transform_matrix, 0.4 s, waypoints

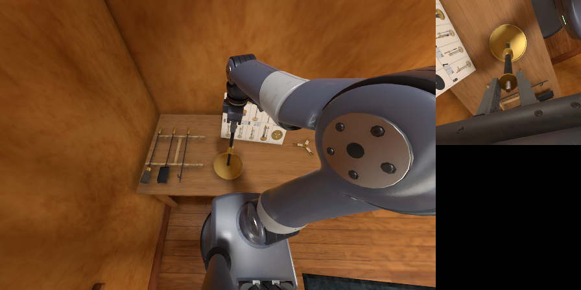R 380 91 397, 0 0 -100, -98 19 0, 27. Base. Head 0 57. Camera 11 153 835, 54 0 -84, 0 -100 0
matrix: -0.189 -0.982 -0.002 0.380 -0.982 0.189 0.005 0.091 -0.005 0.003 -1.000 0.397; gripper: 0.027
base: 0.000 0.000 0.000
head: -0.002 1.000

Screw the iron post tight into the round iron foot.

matrix: -0.198 -0.980 -0.003 0.379 -0.980 0.198 0.005 0.091 -0.004 0.004 -1.000 0.397; gripper: 0.050
